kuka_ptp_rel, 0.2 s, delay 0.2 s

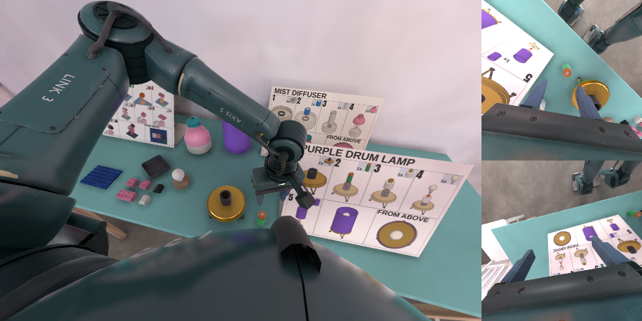R joints 43 94 -13 129 -68 111 -139, 273 -370 355, 0 0 -100, 0 100 0, 110. L joints 106 10 -115 111 -82 64 -57, 340 -8 164, 0 0 -100, -45 90 0, 56. Torso joints 427. Base. Head 14 49. Camera 105 19 573, 64 16 -75, 25 -97 0

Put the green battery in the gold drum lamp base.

R: PTP_REL {A1 0.02, A2 0.12, A3 -0.06, A4 0.03, A5 0.04, A6 -0.10, A7 -0.04}
L: PTP_REL {A1 -0.67, A2 -0.07, A3 -0.56, A4 0.00, A5 -0.90, A6 -0.50, A7 1.40}
